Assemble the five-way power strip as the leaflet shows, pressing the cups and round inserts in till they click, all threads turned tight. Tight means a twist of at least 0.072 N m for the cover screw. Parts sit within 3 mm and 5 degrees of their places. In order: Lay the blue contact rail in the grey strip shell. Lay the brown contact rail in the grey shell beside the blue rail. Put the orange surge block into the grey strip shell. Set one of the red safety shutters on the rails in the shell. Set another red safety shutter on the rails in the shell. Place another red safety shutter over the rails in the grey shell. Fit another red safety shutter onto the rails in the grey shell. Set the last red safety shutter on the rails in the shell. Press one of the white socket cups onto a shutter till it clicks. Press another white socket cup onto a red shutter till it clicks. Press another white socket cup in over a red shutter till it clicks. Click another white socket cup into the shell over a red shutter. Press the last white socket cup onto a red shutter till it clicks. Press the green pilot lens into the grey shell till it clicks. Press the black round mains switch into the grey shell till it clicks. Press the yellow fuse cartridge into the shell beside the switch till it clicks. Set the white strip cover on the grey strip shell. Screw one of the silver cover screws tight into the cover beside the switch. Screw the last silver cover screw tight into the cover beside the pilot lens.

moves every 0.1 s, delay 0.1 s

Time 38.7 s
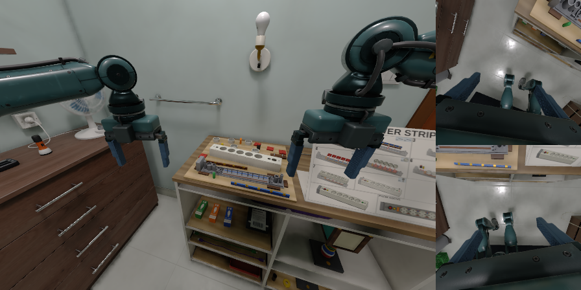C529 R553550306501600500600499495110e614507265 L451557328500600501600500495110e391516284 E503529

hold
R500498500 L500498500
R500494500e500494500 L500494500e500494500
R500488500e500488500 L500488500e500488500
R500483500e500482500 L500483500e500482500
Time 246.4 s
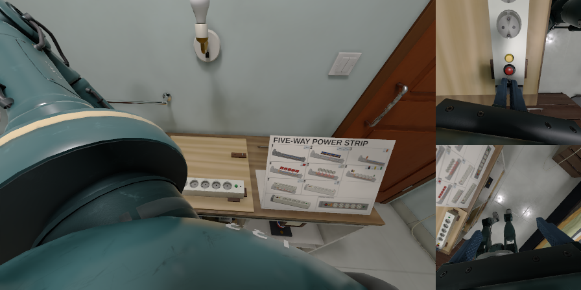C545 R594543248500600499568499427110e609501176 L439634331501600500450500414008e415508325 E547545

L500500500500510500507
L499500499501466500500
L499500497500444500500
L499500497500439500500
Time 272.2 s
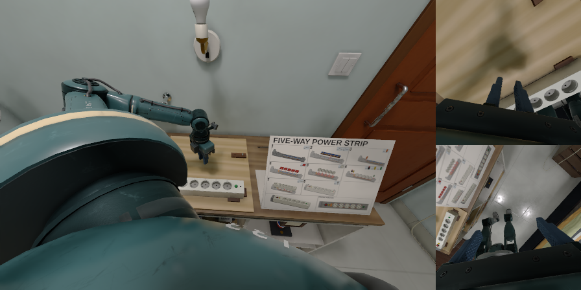C545 R594543248500600499568499427110e609501176 L487627355500600500565500424025e417544335 E547545

L548505525500489499500
L548506525501490500500
L548507524501489500500
L548507524501489500500
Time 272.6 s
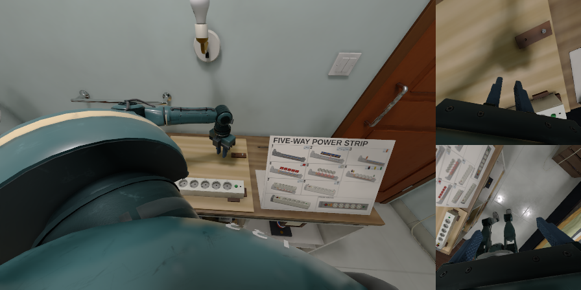C545 R594543248500600499568499427110e609501176 L508630365500600500577500436025e434562341 E547545

L547508525501489500500
L544509523501490500500
L539510520500491499500
L529510516501494499500
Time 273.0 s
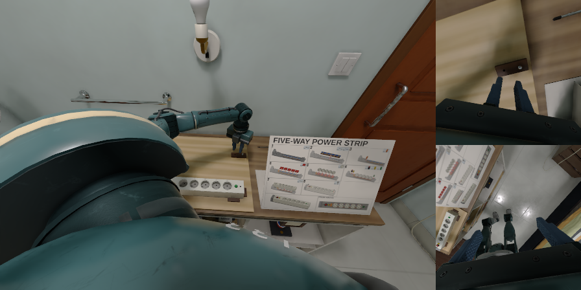C545 R594543248500600499568499427110e609501176 L527633375500600500586500449025e456571343 E547545

L518509511501496500500
L508506505
hold
hold
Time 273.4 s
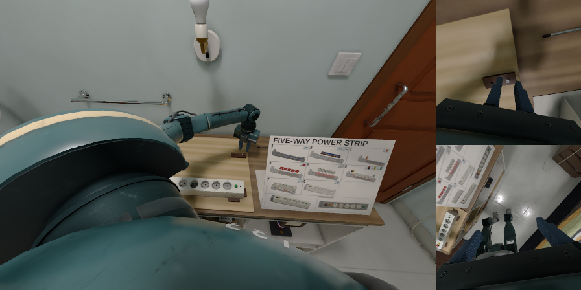C545 R594543248500600499568499427110e609501176 L534636379500600500589500454025e468573343 E547545

hold
hold
L500507500
L500514499
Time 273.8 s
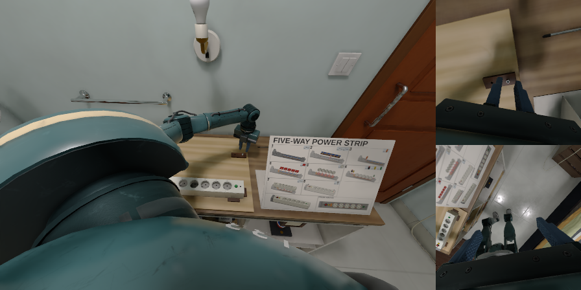C545 R594543248500600499568499427110e609501176 L534636379500600500588500453025e468573343 E547545

L500515499
L500512499
L499508499
L500504500
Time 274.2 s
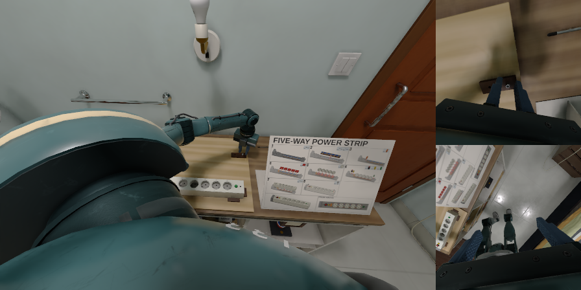C545 R594543248500600499568499427110e609501176 L534642379500600500588500453025e469575342 E547545

hold
hold
L500500500500500499475
hold
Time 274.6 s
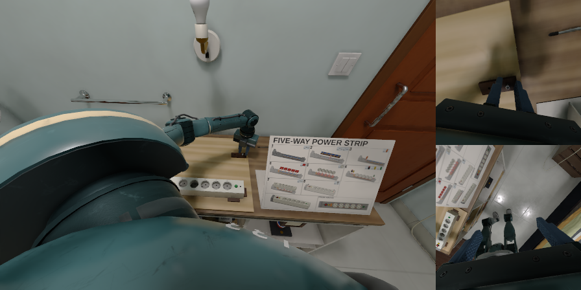C545 R594543248500600499568499427110e609501176 L534642379500600500588500453024e469576342 E547545

L500500500500500500500
L500500500
hold
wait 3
L500489500
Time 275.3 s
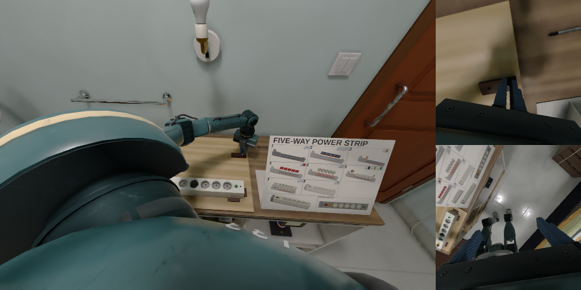C545 R594543248500600499568499427110e609501176 L534642379501600500588499453008e469576341 E547545

L499479498e493490506
L494472487500502500500
L488473473500504500500
L486477462500506500500
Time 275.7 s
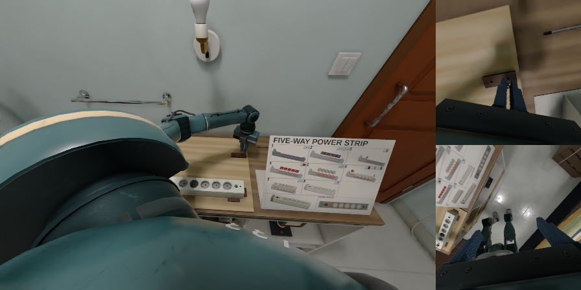C545 R594543248500600499568499427110e609501176 L533635376501600500588500452008e465572343 E547545

L485484454499507501500
L486489450499507501500
L489493449499507500500
L492496448499507500500
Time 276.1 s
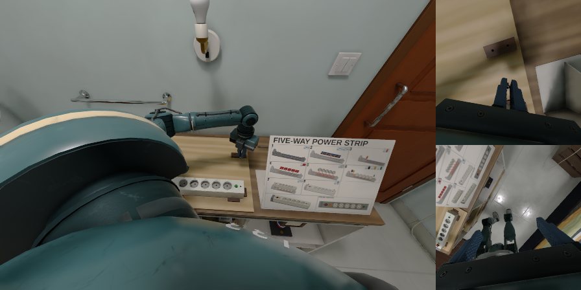C545 R594543248500600499568499427110e609501176 L527627358500600501583500444008e452571343 E547545

L495499448499507500500
L498502452500507500500
L500504458500506500500
L501506468499504501500
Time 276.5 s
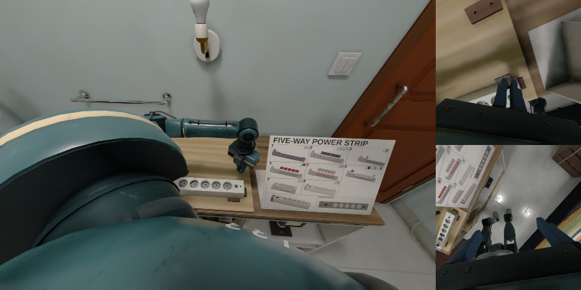C545 R594543248500600499568499427110e609501176 L524626336501600501577500436008e449572342 E547545

L502508479499503501500
L501506490
hold
L500501499
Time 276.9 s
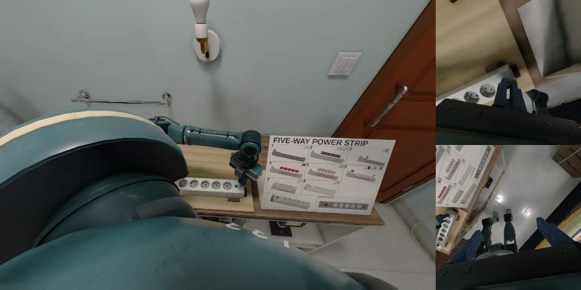C545 R594543248500600499568499427110e609501176 L525629327500600500574500432008e451576340 E547545

hold
hold
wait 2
L500501500
L500503500
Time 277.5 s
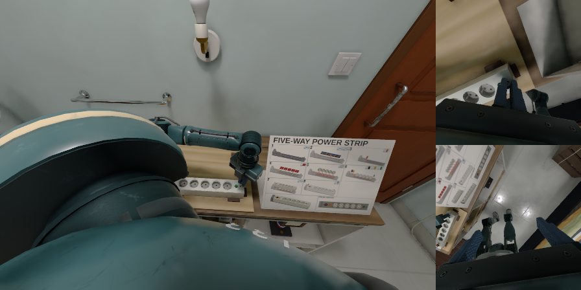C545 R594543248500600499568499427110e609501176 L525629326500600500574500432008e451576340 E547545

L500505500e500498501
L500506500
L500506501
L500506500
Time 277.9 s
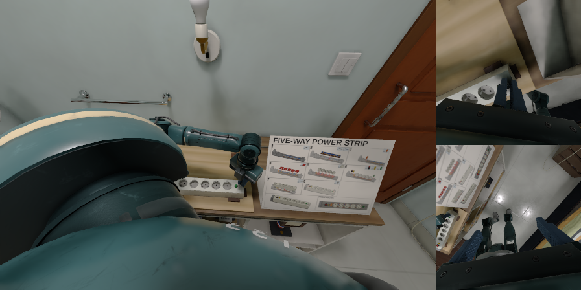C545 R594543248500600499568499427110e609501176 L525632326500600500574500432008e451576340 E547545

L500505500
hold
hold
L501501499500525500500
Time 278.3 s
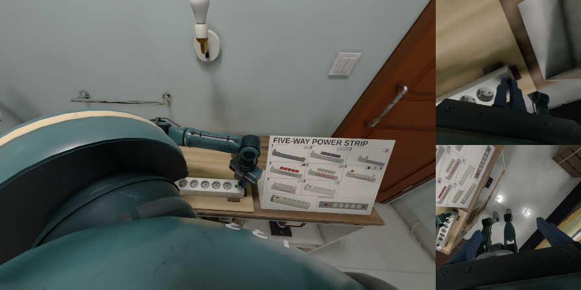C545 R594543248500600499568499427110e609501176 L525633326500600500574500432008e451576340 E547545

L502501497500550500500
L501501497500559500500
L501501496500560500500
L500501496500559500500
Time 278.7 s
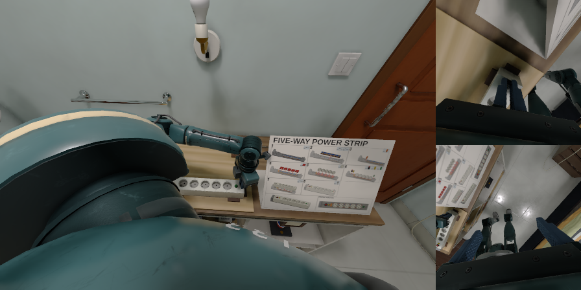C545 R594543248500600499568499427110e609501176 L525633325500600501514501401008e452574341 E547545

L499501496500561500500
L498501497500561500500
L498501498500553500510
L500501500500511500507e501496502
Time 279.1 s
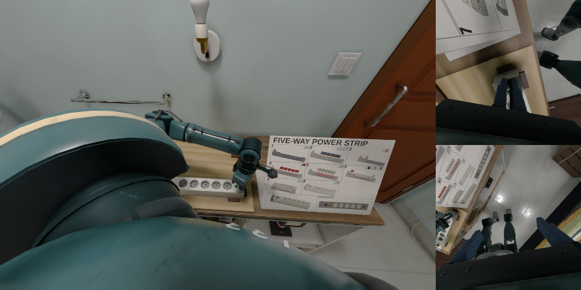C545 R594543248500600499568499427110e609501176 L525633324500600501433501426008e453571343 E547545

L501501502500466500500
L502500503500445500500
L501500503500441500500
L500500503500440500500
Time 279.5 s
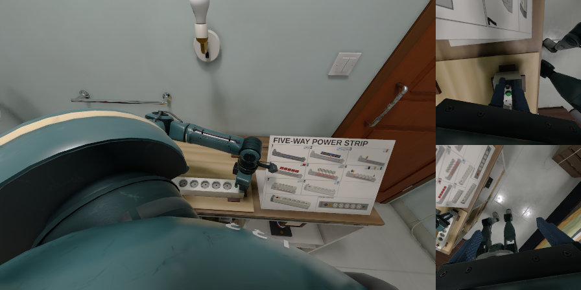C545 R594543248500600499568499427110e609501176 L525633325500600501473501404015e453571343 E547545

L500500504500439500500
L499499504500440499500
L498500503500448500485e496504497
L499500500500490500500
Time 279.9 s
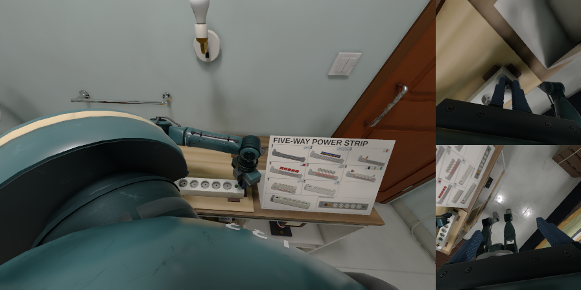C545 R594543248500600499568499427110e609501176 L525633326500600500557500418015e451576340 E547545

L502500498500533500500
L502500497500556500500
L501500497500560500500
L501500496500561500500
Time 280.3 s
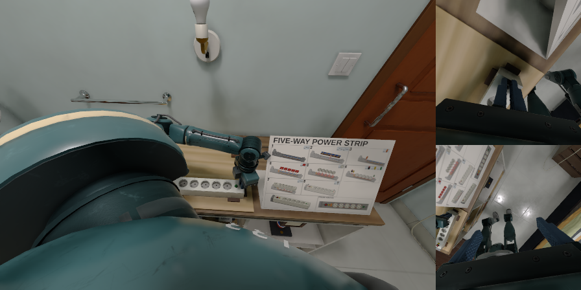C545 R594543248500600499568499427110e609501176 L525633325500600500514500401008e452574341 E547545

L500500496500560500500
L499500496500560500500
L499500497500553500510
L500500499500511500507
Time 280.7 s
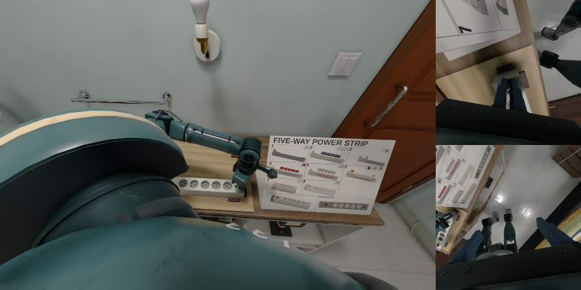C545 R594543248500600499568499427110e609501176 L525633324500600501433501426008e453571343 E547545

L502500501500466500500e500502499
L501500503500444500500
L501500504500441500500
L500500504500440500500
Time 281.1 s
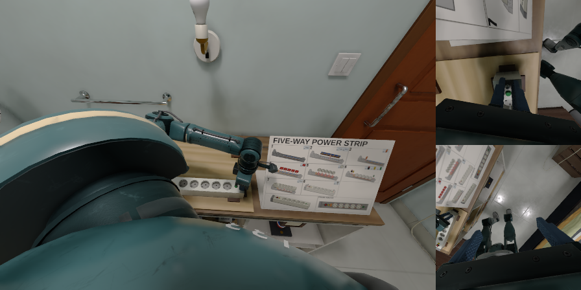C545 R594544248500600499568499427110e609501176 L525634325500600501473501404015e453571343 E547545

L500500504500440500500
L499500503500440500500
L498500502500448500485
L499500500500489500500
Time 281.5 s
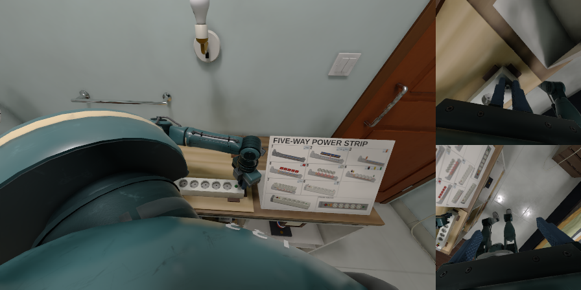C545 R594544248500600499568499427110e609501176 L525633326500600500557500418015e451575340 E547545

L501500498500534500500
L502500497500556500500
L501500497500560500500e504489507
L501500496500560500500
